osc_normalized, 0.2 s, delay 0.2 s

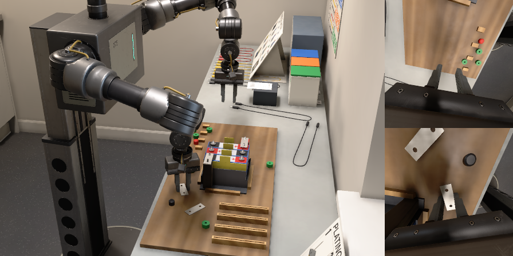R 373 -128 27, 0 1 -100, -87 -49 0, 24. L 439 284 185, 0 0 -100, -99 -11 0, 33. Base. Camera 798 -1446 1009, -25 84 -48, 96 28 -1

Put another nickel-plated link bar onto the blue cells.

[0.021, 0.016, 0.200, 0.002, 0.000, -0.022, 1.00, 0.000, 0.000, 0.000, 0.000, 0.000, 0.000, 0.40, 0.000, 0.000, 0.000]
